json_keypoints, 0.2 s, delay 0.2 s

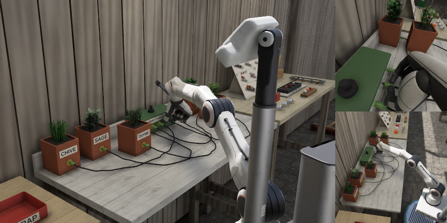R 908 -214 888, 39 22 -90, 28 -95 -11, 0, tips 23 52 154, 26 79 157, 9 63 89, -14 61 80, -32 60 72. Base. Camera -609 769 1573, 80 -51 -33, -54 -84 0
{"arm": {"points": [861.4, -239.8, 995.1, 905.1, -204.0, 888.8, 910.7, -223.0, 886.6], "thumb": [23.5, 52.0, 154.3], "index": [25.9, 79.0, 157.1], "middle": [9.3, 63.5, 89.4], "ring": [-14.4, 61.1, 79.6], "little": [-31.6, 59.7, 72.3]}, "base": [0.0, 0.0, 0.000]}

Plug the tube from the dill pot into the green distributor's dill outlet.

{"arm": {"points": [871.9, -231.1, 995.4, 917.0, -195.4, 889.7, 922.5, -214.5, 887.4], "thumb": [29.2, 78.0, 139.4], "index": [32.0, 53.4, 139.7], "middle": [9.3, 63.5, 89.3], "ring": [-15.0, 60.6, 79.8], "little": [-31.0, 59.7, 72.3]}}
